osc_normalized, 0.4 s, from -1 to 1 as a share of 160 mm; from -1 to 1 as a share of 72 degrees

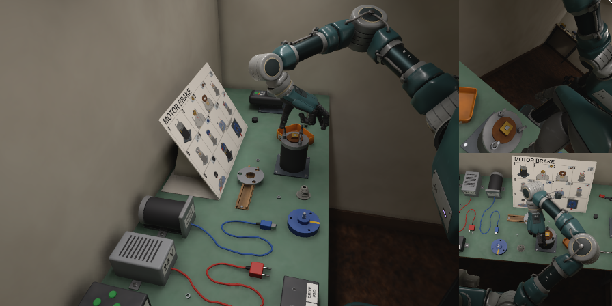R 409 -249 183, -4 -8 -100, -99 -17 5, 96, tips 15 -12 123, 24 106 124, 6 106 125, -10 40 66, -21 39 60. Base. Camera 387 578 682, 23 -77 -59, -96 -26 -4

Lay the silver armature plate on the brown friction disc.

[0.280, 0.138, -0.009, 0.019, -0.016, -0.208, -1.00, -0.001, 0.010, 0.004, 0.000, -0.007, 0.005, 0.000, -0.007, 0.000, 0.000, 0.000, 0.000, 0.000, 0.000, 0.000, 0.000, 0.000, 0.000]
